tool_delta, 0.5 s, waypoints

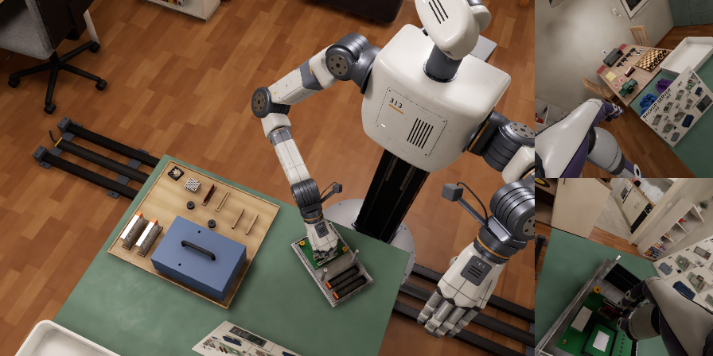R 213 1440 605, 4 100 -7, 49 -8 -87, 0, tips 15 39 124, 24 54 126, 6 54 125, -10 41 62, -21 40 56. L 337 884 286, 0 100 0, 62 0 79, 96, tips 15 12 123, 21 -106 124, 4 -106 125, -13 -107 122, -28 -104 102. Base. Camera 1487, 2 86 51, 100 -3 0

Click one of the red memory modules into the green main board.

R500498508501500500499t503513496i498494497m500493497r500500499l500500499 L501499500500500500500 B500500500
